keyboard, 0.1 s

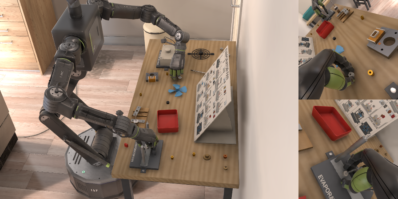R -97 1304 1182, 0 100 0, 93 0 36, 23, tips 15 28 125, 24 66 125, 6 66 125, -10 40 66, -21 39 60. L 55 1318 1711, 0 100 0, 32 0 95, 8, tips 15 -35 125, 24 -58 126, 7 -57 126, -10 -40 66, -21 -39 60. Base. Camera 2193, -4 65 76, 100 7 0

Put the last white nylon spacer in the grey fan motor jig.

L> x8
